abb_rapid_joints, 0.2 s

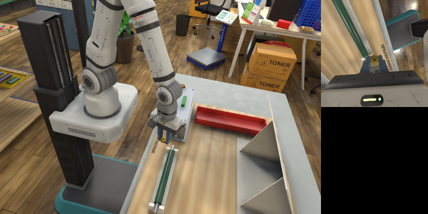R joints 20 12 141 1 27 -93, 367 -113 101, 1 0 -100, -95 32 -1, 23. Torso joints 484. Base. Camera 439 -695 733, -13 77 -63, 97 23 7
MoveAbsJ [20.5,12.4,140.5,0.5,26.5,-92.5], vmax, fine, tool0;
g_MoveTo 23.1;
Set_torso [484.1];
Set_base [0.0,0.0,0.0];

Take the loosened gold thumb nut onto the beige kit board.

MoveAbsJ [26.2,17.8,142.4,0.1,19.2,-73.9], vmax, fine, tool0;
g_MoveTo 15.0;
